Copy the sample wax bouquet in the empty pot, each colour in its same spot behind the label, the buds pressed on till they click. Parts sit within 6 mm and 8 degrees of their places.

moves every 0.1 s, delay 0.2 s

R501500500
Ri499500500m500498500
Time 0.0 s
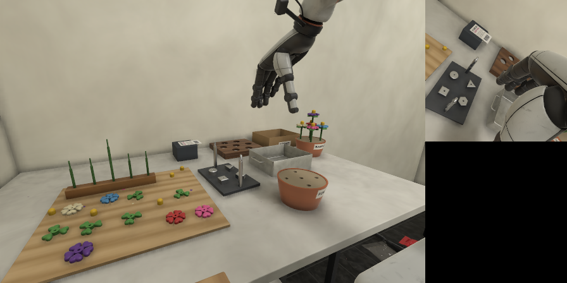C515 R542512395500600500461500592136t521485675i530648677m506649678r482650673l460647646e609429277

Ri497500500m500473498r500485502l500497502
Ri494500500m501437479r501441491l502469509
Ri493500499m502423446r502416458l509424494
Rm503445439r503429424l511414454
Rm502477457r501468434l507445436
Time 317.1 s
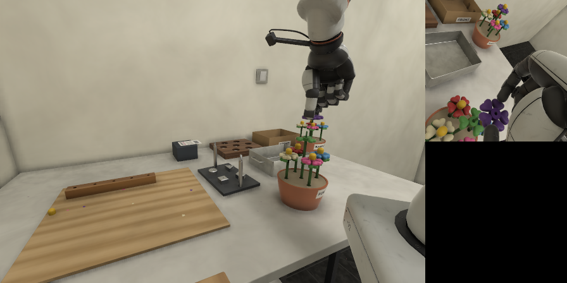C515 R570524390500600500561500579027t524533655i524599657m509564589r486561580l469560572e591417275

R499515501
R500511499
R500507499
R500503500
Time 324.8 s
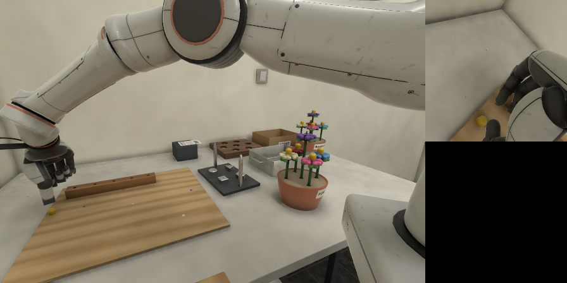C515 R380576373500600500435500576013t524542655i525591656m509562605r486557594l470556585e500479322

R501518500
R501512500
R502508500
hold
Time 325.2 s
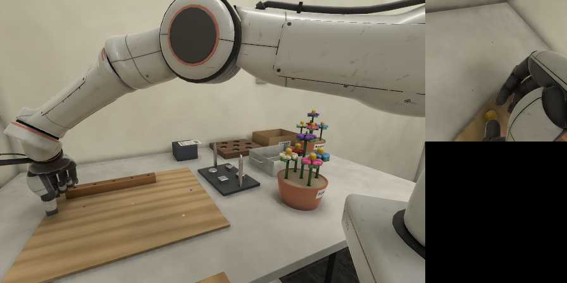C515 R379585373500600500435500576013t524542655i525591656m509562605r486557594l470556585e498485323

hold
hold
R501499500t500503500i500498500
Rt500505500i500495500
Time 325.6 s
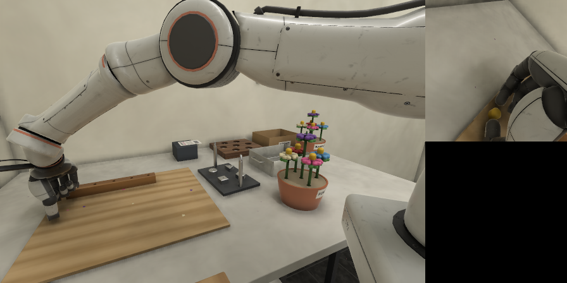C515 R380587373500600500435500576013t524542655i525591656m509562605r486557594l470556585e498486323

Rt500505500
Ri500495500
Rt500502500i500495500
Rt500502500i500495500
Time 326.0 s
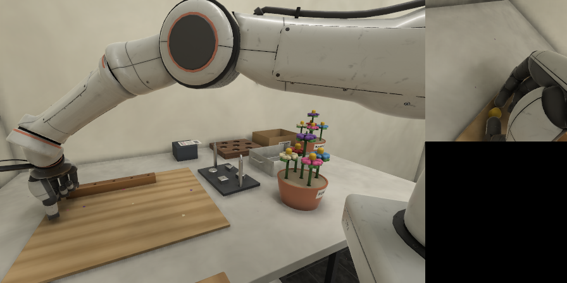C515 R380587373500600500435500576006t524546655i525587656m509562605r486557594l470556585e498486323

Rt500503500i501495500
Rt500500499i500499499r500500499
Rt501502498i501497498m500500496r500500496l501500496
hold
Rt501504499i501496499m500500495r500500496l501501496
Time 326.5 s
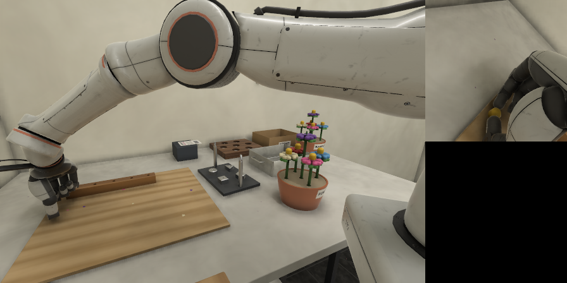C515 R379587373500600500435500576004t524547655i525583657m509562605r486557594l470556584e498486323

Rt500504499m500500495r500500496l501501496
Rr500500496
Rm500500496r500501496l500501497
Ri500496498m500500496r500501496l500501497
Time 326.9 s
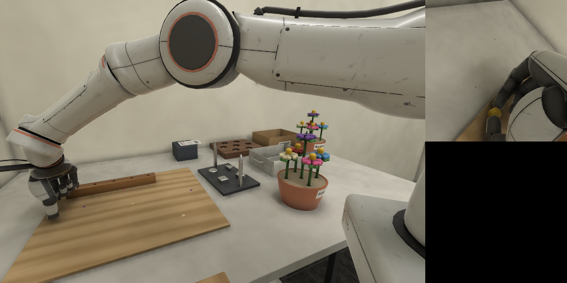C515 R380587373500600500435500576003t525548654i526583657m509562599r486557589l470556580e498486323

R501498500
R501493500m500501497r499501497l500501498
R503485500
R509475501
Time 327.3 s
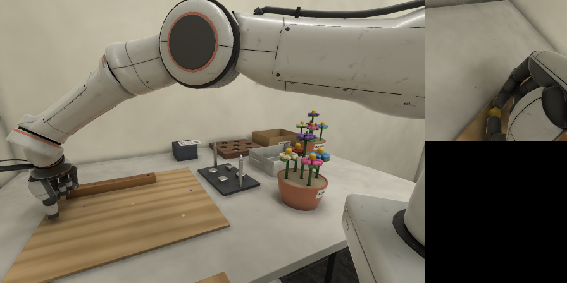C515 R379587373500600500435500576003t525548654i525582657m509562594r487558584l470558576e498486323

R517468502m500501499r500502499l500500499
R529466502
R539466503
R543466504499499499500
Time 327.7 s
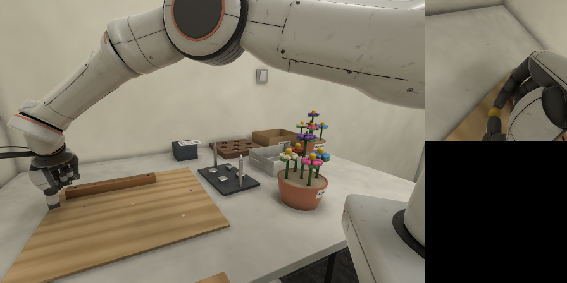C515 R383578373499600500435499576003t525548654i525582657m509563592r486559582l469558574e501475323

R544467504
R544467504
R543467504
R543466503
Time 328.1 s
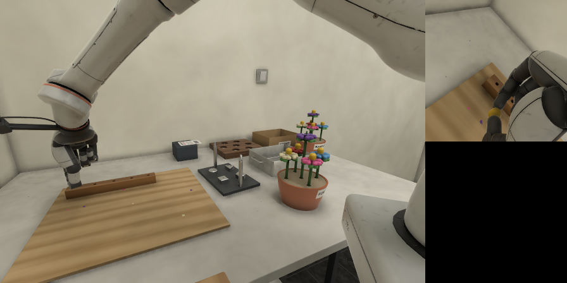C515 R400563375499600501434499575004t525548654i526582657m509564592r486560582l469558574e513451322

R544467503
R544467504500499498500
R544467504
R544469504
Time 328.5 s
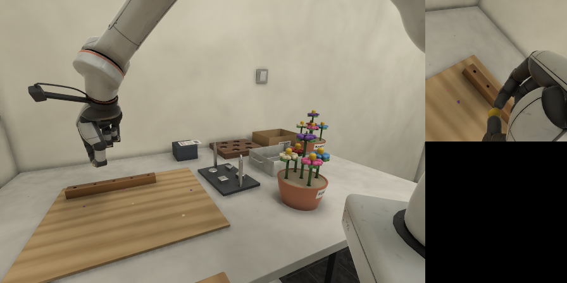C515 R422547377499600501434498575004t525548654i526582657m509564592r486560582l469558574e533431319

R546471504
R548474504
R549477504499499499500
R551481504
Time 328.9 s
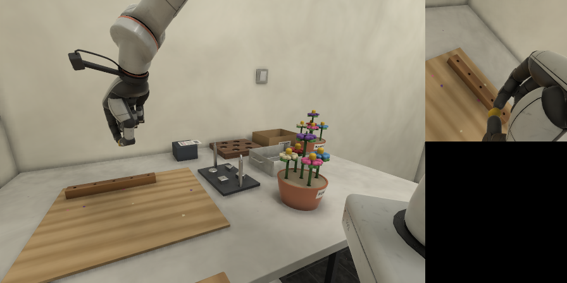C515 R439535379499600501434498575004t525548654i526582657m509564592r486560582l469558574e546423315

R552485505
R552489505
R554491505499500498500
R555494504
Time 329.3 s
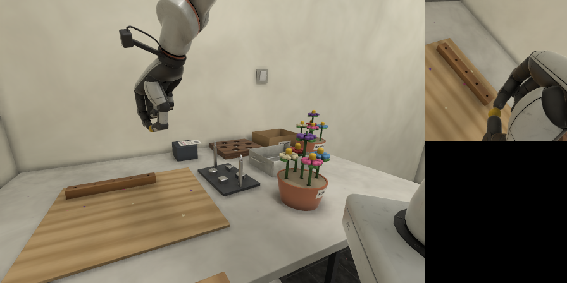C515 R460527382498600501433498574004t525548654i526582657m509564592r486560582l469558574e564416309

R554497504
R554499505
R554500505499499499500
R554500505
